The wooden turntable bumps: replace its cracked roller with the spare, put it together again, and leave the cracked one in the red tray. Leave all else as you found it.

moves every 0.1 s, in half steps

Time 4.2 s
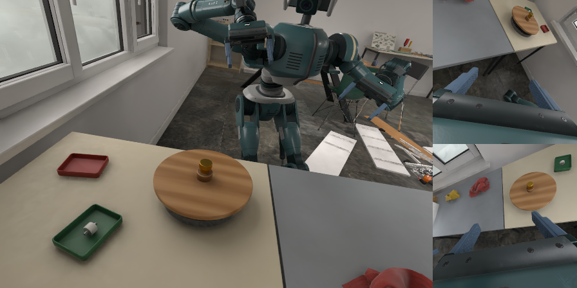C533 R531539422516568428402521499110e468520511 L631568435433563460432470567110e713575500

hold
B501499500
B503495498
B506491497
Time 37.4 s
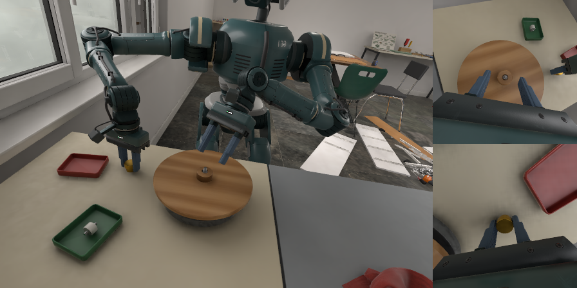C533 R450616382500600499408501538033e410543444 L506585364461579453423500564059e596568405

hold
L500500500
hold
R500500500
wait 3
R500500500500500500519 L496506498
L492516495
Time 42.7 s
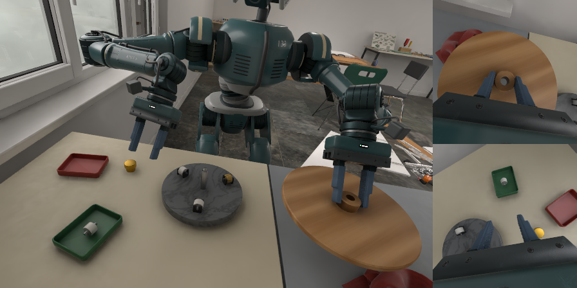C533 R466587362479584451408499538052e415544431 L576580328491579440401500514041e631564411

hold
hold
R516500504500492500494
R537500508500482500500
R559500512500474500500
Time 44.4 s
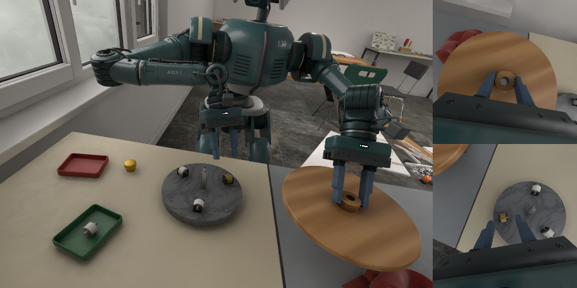C533 R519591374523584451410500457046e432551410 L576580328491579440401500514041e631564411

R506502503
hold
R500500500500498500500
hold
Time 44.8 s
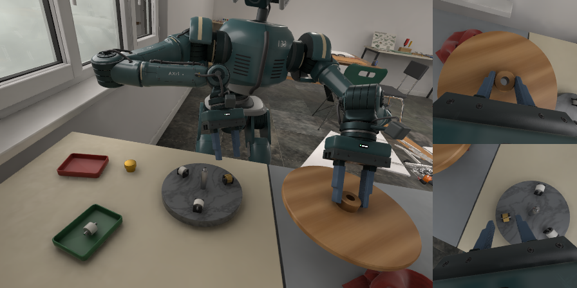C533 R520592375524584451410500456046e432551410 L576580328491579440401500514041e631564411

hold
R503508494500502500500
R505520488
R508538483502504500500
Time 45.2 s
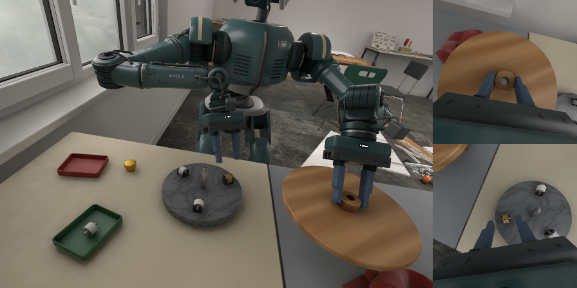C533 R521594373524584451410500456046e433553409 L576580328491579440401500514041e631564411

R510552479
R510554483500504500500
R505546490
R500534498
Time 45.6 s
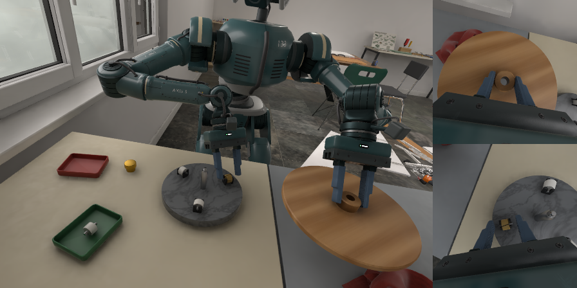C533 R523605370522584451409500459046e436558408 L576580328491579440401500514041e631564411

R500522500500500500460
R500510500500500500460
R500504502500500500460
R500500502500500500463
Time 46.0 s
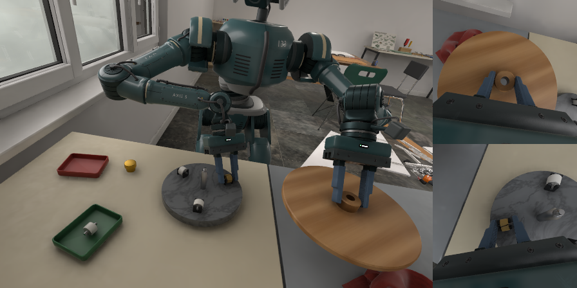C533 R523608370522584451409500459032e436559409 L576580328491579440401500514041e631564411

hold
hold
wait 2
R500486502
R500470502
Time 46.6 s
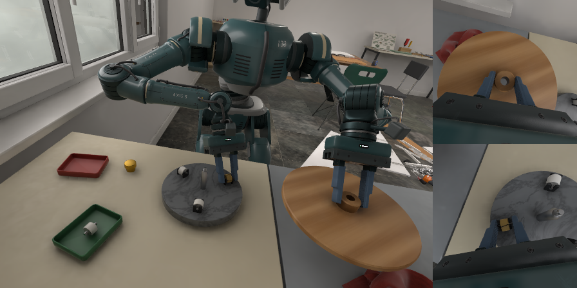C533 R523607370522584451409500459031e436559408 L576580328491580440401500514041e631564411

R498452500500504500500
R496440500498510500500
R480428502500518500500
R456424502500528500500
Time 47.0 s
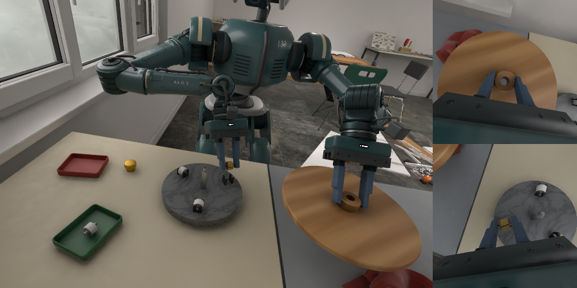C533 R521594370518584449406500466031e436554407 L576580328491579440401500514041e631564411

R425446505500534500500e465464525
R401474508498538500500e443474551
R388492511498538500500e435480568
R386498511500536500500
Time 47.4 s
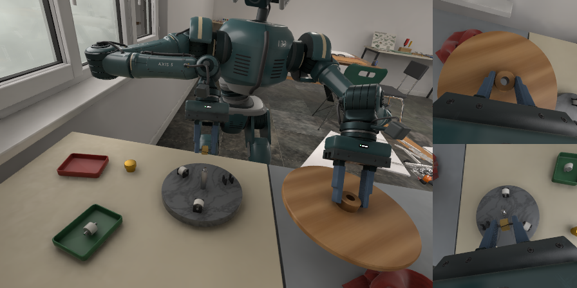C533 R501587371504584445400500493031e424547417 L576580328491579440401500514041e631564411

R386498511500536500500
R386500511500538502500
R386502513500538502500
R388504513500536500500
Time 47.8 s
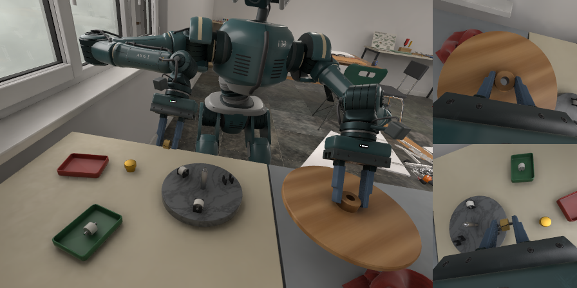C533 R475587373489584447402500521031e413543435 L576580328491579440401500514041e631564411

R386508513500536500500
R386512513500538502500
R390516513500538502500
R390520513500536500500
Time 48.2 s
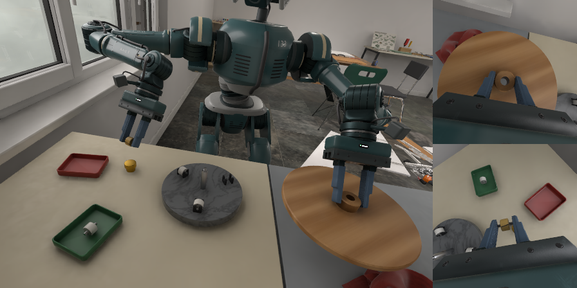C533 R451590375474584452412500548031e408539451 L576580328491579440401500514041e631564411

R390526513498536500500
R392530514498536502500
R400532514500536502500
R410532513500532500500
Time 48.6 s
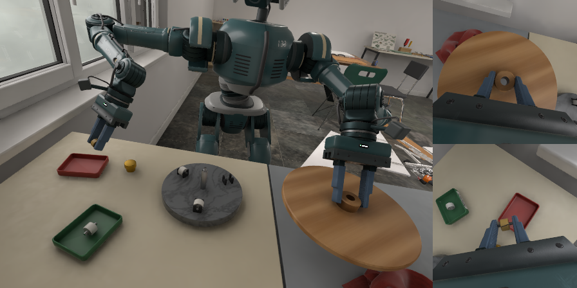C533 R427596377461583461429500570031e407535461 L576580328491579440401500514041e631564411

R435524510500524500500
R459514506500514500500
R484506502500506500500
R496502502
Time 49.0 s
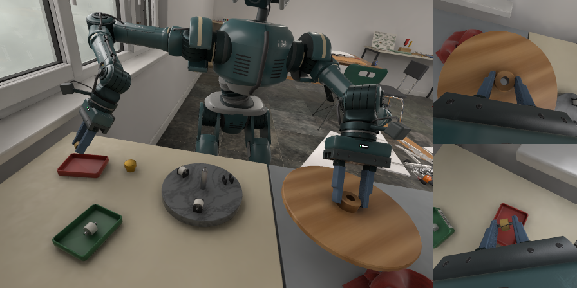C533 R417600378457584466438500578031e407534462 L576580328491579440401500514041e631564411

hold
hold
R500508500
R500518500
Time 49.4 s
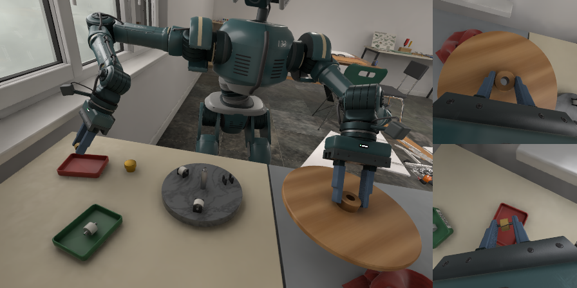C533 R417602378457584466438500578031e407534462 L576580329491579440401500514041e631564411

R500534500
R500546500
R500546500
R500534500
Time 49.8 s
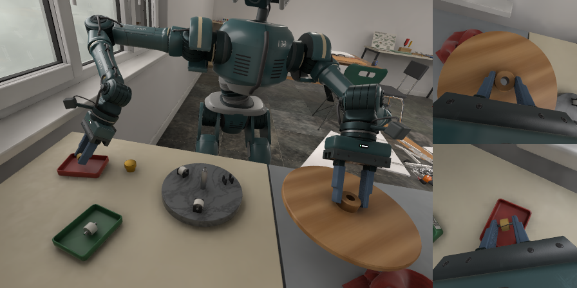C533 R417611378457584466438500578031e407536459 L576580328491579440401500514041e631564411

R500526502
R500516500
R500508500
R500502500500500502510
